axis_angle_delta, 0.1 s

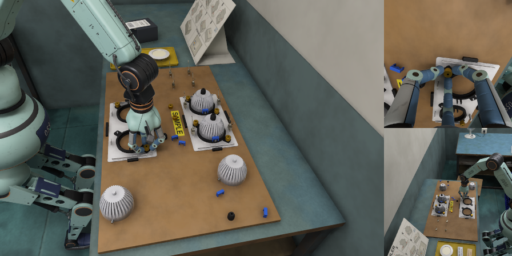R 387 -246 38, 0 0 -100, -92 40 0, 21, tips 0 -19 147, 16 9 146, -16 9 146. Base. Camera 378 -807 637, 19 70 -69, 98 -22 4

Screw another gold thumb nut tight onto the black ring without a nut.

position: 0.0 0.0 0.4; gripper: 2.1; thumb: 0.0 0.0 0.0; index: 0.0 0.0 0.0; middle: -0.1 0.0 0.0
base: 0.0 0.0 0.0
